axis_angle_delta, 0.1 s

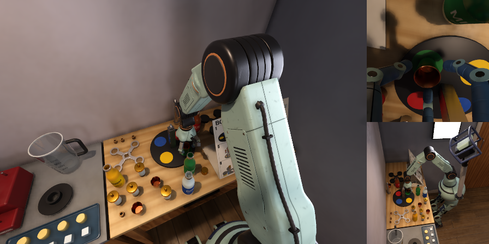R 442 -2 61, -2 0 -100, 32 95 -1, 58, tips 0 -37 147, 31 18 147, -32 19 146. Base. Camera 46 179 712, 63 -26 -73, -39 -92 0

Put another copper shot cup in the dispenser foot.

position: -0.2 0.0 3.0; gripper: 6.0; thumb: 0.0 -0.1 0.0; index: 0.2 0.1 0.0; middle: 0.0 0.0 0.0
base: 0.0 0.0 0.0
